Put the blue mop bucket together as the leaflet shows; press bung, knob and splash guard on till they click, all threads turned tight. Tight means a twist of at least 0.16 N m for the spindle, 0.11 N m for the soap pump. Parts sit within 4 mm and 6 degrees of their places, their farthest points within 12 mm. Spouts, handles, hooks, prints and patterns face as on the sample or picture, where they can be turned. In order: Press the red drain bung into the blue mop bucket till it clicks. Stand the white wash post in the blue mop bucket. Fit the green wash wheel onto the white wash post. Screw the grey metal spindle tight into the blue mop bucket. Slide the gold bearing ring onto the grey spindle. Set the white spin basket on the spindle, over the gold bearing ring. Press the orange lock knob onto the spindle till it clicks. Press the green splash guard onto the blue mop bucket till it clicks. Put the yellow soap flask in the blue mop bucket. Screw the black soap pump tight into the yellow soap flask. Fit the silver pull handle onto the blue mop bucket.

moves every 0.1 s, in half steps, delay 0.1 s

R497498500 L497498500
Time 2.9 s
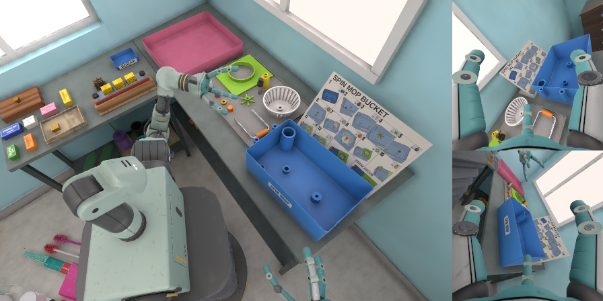C559 R530675271484507598591462518142t500418647i571541647m429541647e498663157 L492661404595507470470505405142t500582647i571459647m429459647e408719404

B501504503
B505516510
B510532520
B513545528
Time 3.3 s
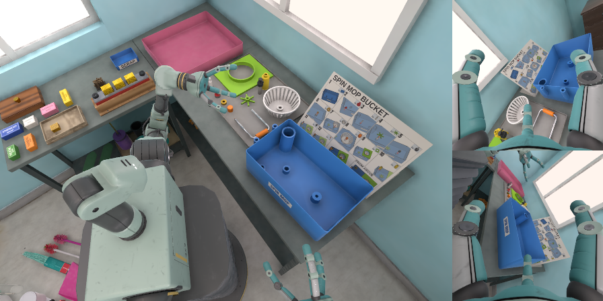C559 R531675277481506598590462520142t500418647i571541647m429541647e502663165 L489660409596507473472506404142t500582647i571459647m429459647e406719409

B515554534
B516557536
B515553533
B513543527
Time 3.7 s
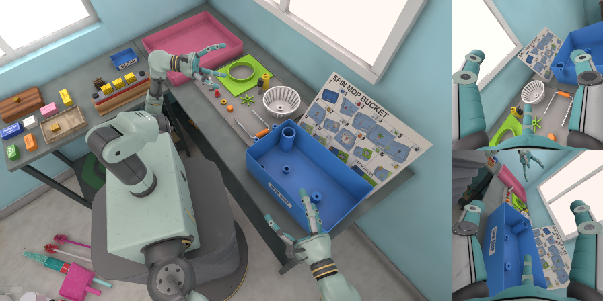C559 R534675315471508596588462529142t500418647i571541647m429541647e516663196 L480662441598507482482504402142t500582647i571459647m429459647e397719429

B509529519
B504514510
R502498486
hold
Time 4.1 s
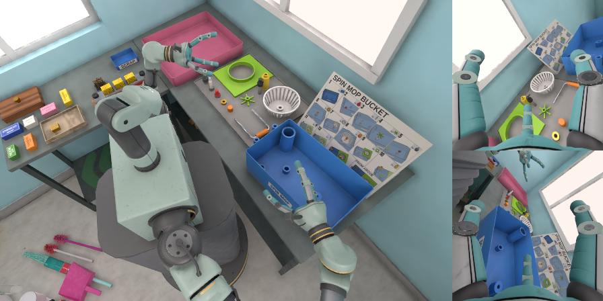C559 R534675326468507595587462532142t500418647i571541647m429541647e520663206 L475662451599507486485505401142t500582647i571459647m429459647e393719436

L499496496
hold
hold
hold
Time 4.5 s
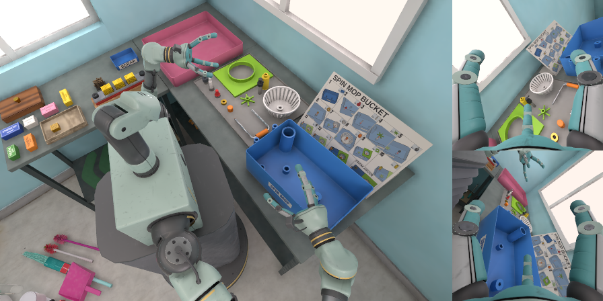C559 R534675324468507595587462532142t500418647i571541647m429541647e520663207 L475661449599507486485505401142t500582647i571459647m429459647e393719436

hold
hold
hold
hold
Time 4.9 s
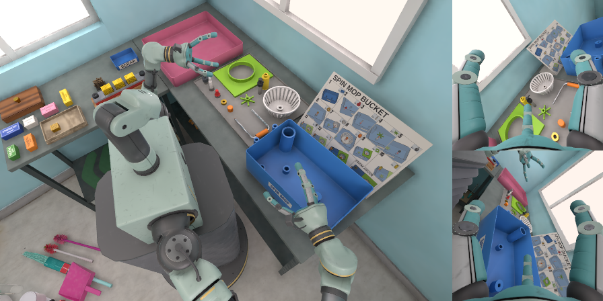C559 R534675324468507595587462532142t500418647i571541647m429541647e520663207 L475661449599507486485505401142t500582647i571459647m429459647e393719436

hold
E499501
E484510
E460525
E437539
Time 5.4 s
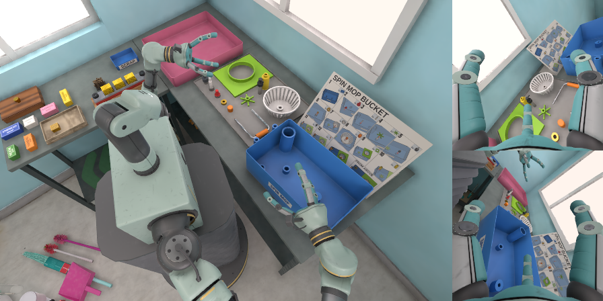C559 R534675324468507595587462532142t500418647i571541647m429541647e520663207 L475661449599507486485505401142t500582647i571459647m429459647e393719436

E431543
E448532
hold
hold
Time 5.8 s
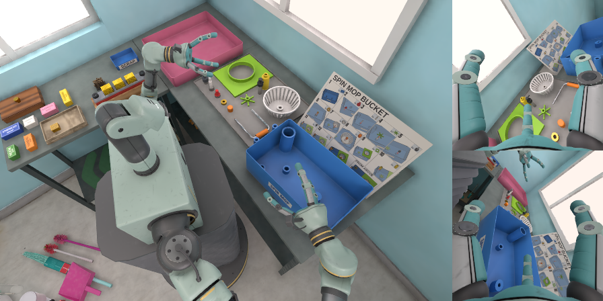C559 R534675324468507595587462532142t500418647i571541647m429541647e520663207 L475661449599507486485505401142t500582647i571459647m429459647e393719436

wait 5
L498498499
L502498497500502500500
L508500496499504502500
L516502495499506502500e516498512
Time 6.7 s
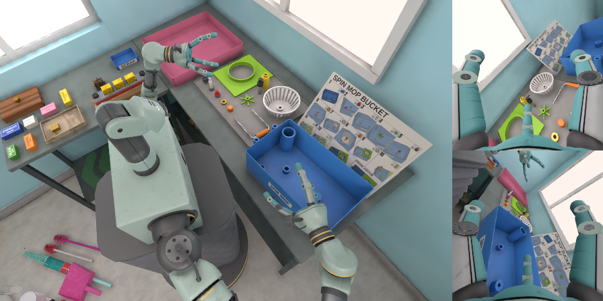C559 R534675324468507595587462532142t500418647i571541647m429541647e520663207 L475661449599507485485505401142t500582647i571459647m429459647e393719436

L524504495499508504500e524498515
L530504492499510504500e530496519
L535504489500512507500e531492522
L542506486500514507500e535492523
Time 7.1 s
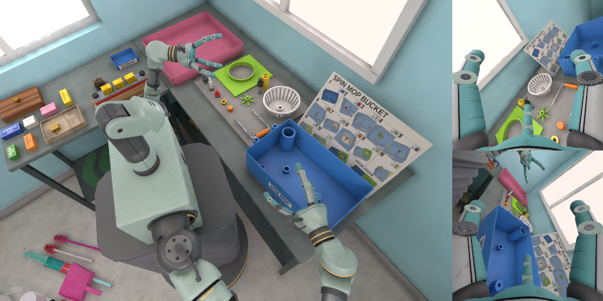C559 R534675324468507595587462532142t500418647i571541647m429541647e520663207 L480662448598509480480504402142t500582647i571459647m429459647e397718439

L546508484501514508500e540490526
L553510481500516510500e546488528
L555510478501518513500e548484532
L559510476502518514500e551478535
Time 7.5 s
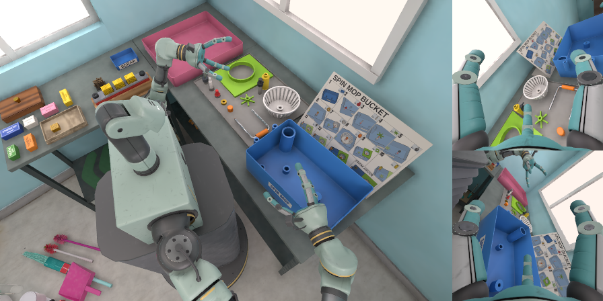C559 R534675324468507595587462532142t500418647i571541647m429541647e520663207 L489664445595515471471503404142t500582647i571459647m429459647e405716444

L562514473505518516500e553474536
L563516471507518517500e556470535
L562518468508520520500e557466537
L561518470511520523500e557460537
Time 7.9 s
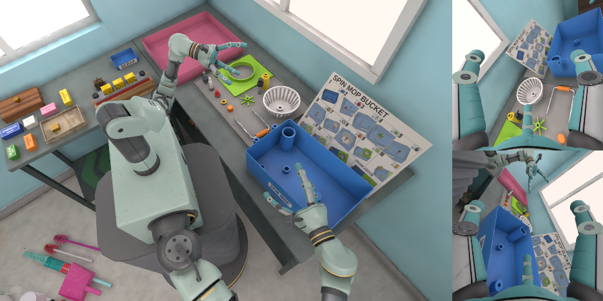C559 R534675324468507595587462532142t500418647i571541647m429541647e520663207 L500668440589525462460502408142t500582647i571459647m429459647e414712450

L558522471511518525500e556456535
L556524474513516527500e553452536
L552528476516514529500e550450534
L547530480518512530500e547446534
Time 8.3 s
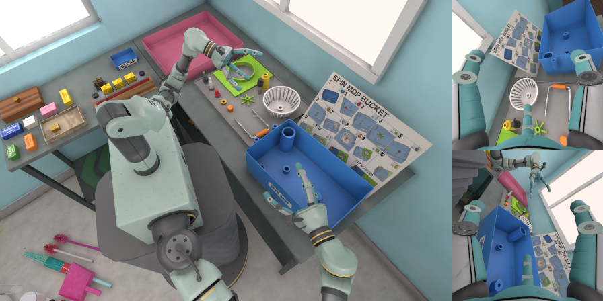C559 R534675324468507595587462532142t500418647i571541647m429541647e520663206 L510672435579541454450501414142t500582647i571459647m429459647e423704456

L539532486519510531500e542442530
L534536495521508532500e535440530
L528538503521504532500e533438526
L520540510523502534500
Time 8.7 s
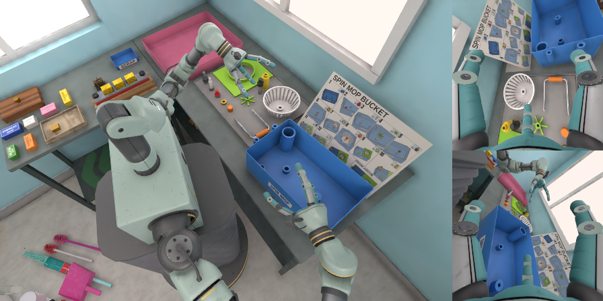C559 R534675324468507595587462532142t500418647i571541647m429541647e520663206 L516678433568558455445501417142t500582647i571459647m429459647e429696460

L512540518523498534500
L505540528524496535500
L497540538524494535500e512442518
L490538545523492534500e507438517
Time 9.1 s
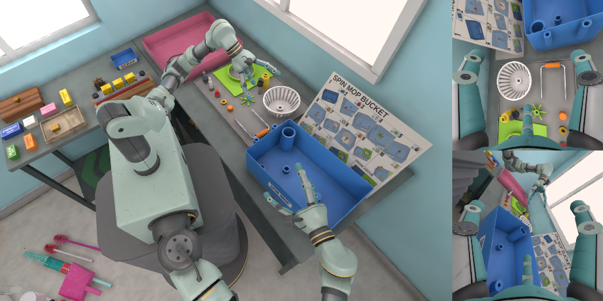C559 R534675324468507595587462532142t500418647i571541647m429541647e520663206 L519687437553578466445501417142t500582647i571459647m429459647e433683465

L483536552523488534500e501440516
L476534557522486531500e499448512
L471532561522484531500e496452509
L465530561521484530500e491452509
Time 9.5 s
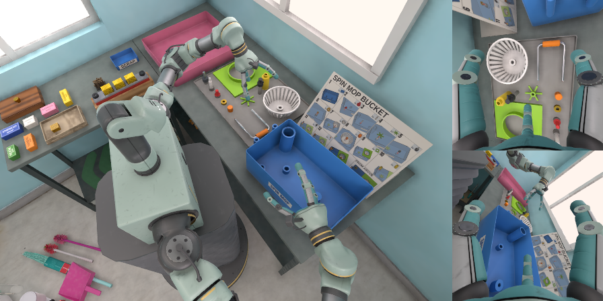C559 R534675324468507595587462532142t500418647i571541647m429541647e520663206 L516694447537591480450501413142t500582647i571459647m429459647e432673468

L460526562519482528500e490456507
L454524563516482526500e486464505
L453520562514482525500e482468504
L452518559512482524500e488470503
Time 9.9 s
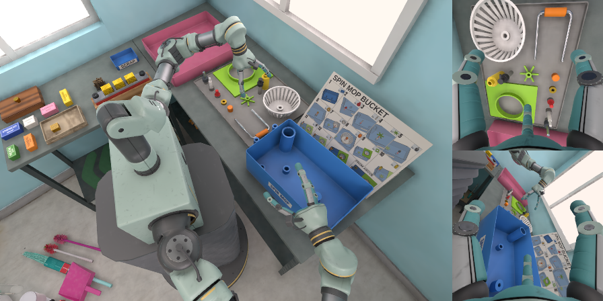C559 R534675324468507595587462532142t500418647i571541647m429541647e520663206 L509700458523597493459503409142t500582647i571459647m429459647e429666469

L451518554514482522500e483474503
L452514549510484520500e486478502
L456512544510484517500e489480502
L458510541508486516500e487488501
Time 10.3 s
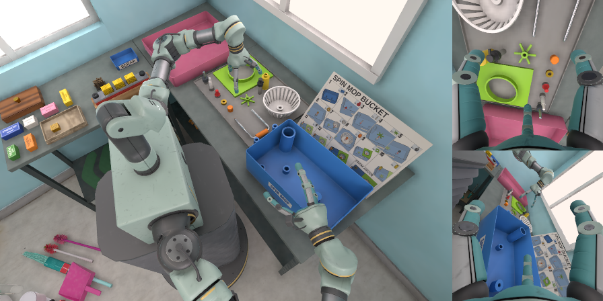C559 R534675324468507595587462532142t500418647i571541647m429541647e520663206 L502703467512599501467505406142t500582647i571459647m429459647e427662469

L461508534508488513500e494490501
L465506529506488512500e494490501
L471506523506490509500e493494500
L477504518504492508500e497496500
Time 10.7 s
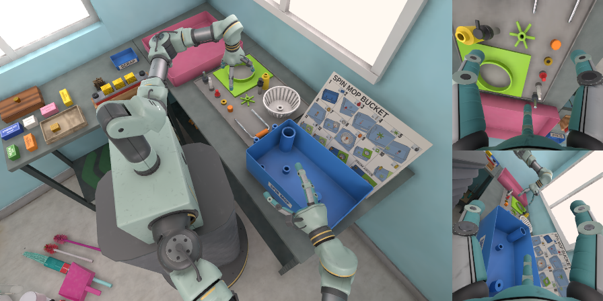C559 R534675324468507595587462532142t500418647i571541647m429541647e520663206 L494705475502600506475507403142t500582647i571459647m429459647e423659469

L483502510e500498500
L489500505e502496501
L494498501
hold
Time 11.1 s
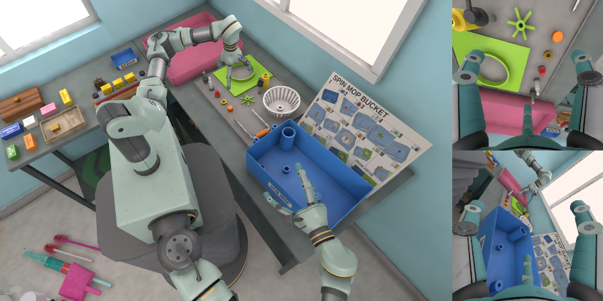C559 R534675324468507595587462532142t500418647i571541647m429541647e520663206 L491706477499600508478507403142t500582647i571459647m429459647e422659469

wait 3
L497496498
hold
L497494498
hold
hold
